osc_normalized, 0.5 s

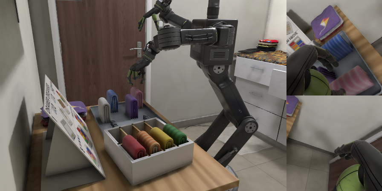R 364 -189 425, 0 0 -100, 100 0 0, 96, tips 15 -12 123, 21 106 124, 4 106 125, -13 107 122, -28 104 102. L 458 87 150, 0 0 -100, -95 -31 0, 46, tips 15 -17 124, 24 -77 126, 6 -77 126, -10 -40 66, -21 -40 59. Base. Camera 507 1311 488, -7 -94 -32, -100 7 0

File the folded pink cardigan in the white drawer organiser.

[0.001, 0.000, 0.000, 0.000, 0.000, 0.000, -1.00, 0.000, 0.000, 0.000, 0.000, 0.000, 0.000, 0.000, 0.000, 0.000, 0.000, 0.000, 0.000, 0.000, 0.000, 0.000, 0.006, 0.022, -0.253, 0.000, 0.000, 0.000, -0.05, 0.000, 0.000, 0.000, 0.000, 0.000, 0.000, 0.000, 0.000, 0.000, 0.000, 0.000, 0.000, 0.000, 0.000, 0.000, 0.000, 0.000, 0.000]
